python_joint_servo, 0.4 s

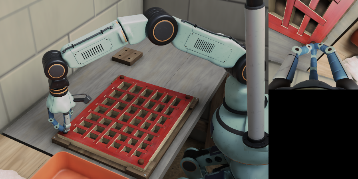R joints -34 45 56 -6 70 -45, 521 360 61, 0 1 -100, 17 99 0, 0, tips 0 -4 146, 7 6 148, -7 6 148. Torso joints 165. Base. Camera -2 1186 889, 25 -78 -58, -95 -31 0
arm.servo_j([-0.595, 0.793, 0.970, -0.107, 1.220, -0.777])
arm.gripper.move(0.000)
arm.move_thumb(0.000, -0.004, 0.146)
arm.move_index(0.007, 0.006, 0.148)
arm.move_middle(-0.007, 0.006, 0.148)
torso.move(0.165)
base.move(0.000, 0.000, 0.000)

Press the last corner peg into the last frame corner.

arm.servo_j([-0.600, 0.719, 1.009, -0.109, 1.258, -0.775])
arm.gripper.move(0.036)
arm.move_thumb(0.000, -0.026, 0.147)
arm.move_index(0.022, 0.013, 0.147)
arm.move_middle(-0.022, 0.013, 0.147)
